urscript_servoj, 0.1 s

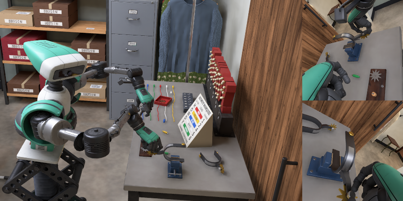R joints 106 40 -97 117 54 -95 104, 510 -119 110, 7 -2 -100, 88 -47 7, 4, tips 18 34 106, 19 59 108, 7 45 63, -10 43 56, -22 42 51. L joints 94 64 -72 117 96 -67 -1, 461 136 177, -1 0 -100, -58 82 1, 34, tips 15 -13 109, 15 -81 110, 6 -43 74, -10 -40 66, -21 -39 60. Torso joints 235. Base. Camera 439 -1521 1033, 3 91 -42, 100 -2 5
servoj([1.8437, 0.7052, -1.7003, 2.0363, 0.9471, -1.6556, 1.8143]) # right
rq_move(245) # right
set_thumb([0.018, 0.034, 0.106]) # right
set_index([0.019, 0.059, 0.108]) # right
set_middle([0.007, 0.045, 0.063]) # right
set_ring([-0.010, 0.043, 0.056]) # right
set_little([-0.022, 0.042, 0.051]) # right
servoj([1.6462, 1.1085, -1.2603, 2.0487, 1.6752, -1.1711, -0.0093]) # left
rq_move(164) # left
set_thumb([0.015, -0.013, 0.109]) # left
set_index([0.015, -0.081, 0.110]) # left
set_middle([0.006, -0.043, 0.074]) # left
set_ring([-0.010, -0.040, 0.066]) # left
set_little([-0.021, -0.039, 0.060]) # left
set_torso([0.235])
set_base([0.000, 0.000, 0.0000])

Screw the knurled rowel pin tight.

servoj([1.8872, 0.5040, -1.7544, 1.8396, 1.1344, -1.8911, 2.2099]) # right
rq_move(255) # right
set_thumb([0.019, 0.040, 0.103]) # right
set_index([0.019, 0.051, 0.105]) # right
set_middle([0.007, 0.044, 0.063]) # right
set_little([-0.021, 0.041, 0.052]) # right
servoj([1.6460, 1.1093, -1.2597, 2.0490, 1.6764, -1.1708, -0.0096]) # left
rq_move(163) # left
set_thumb([0.015, -0.013, 0.110]) # left
set_index([0.015, -0.081, 0.111]) # left
set_ring([-0.010, -0.041, 0.065]) # left
set_little([-0.021, -0.039, 0.059]) # left
set_base([0.000, 0.000, -0.0001])
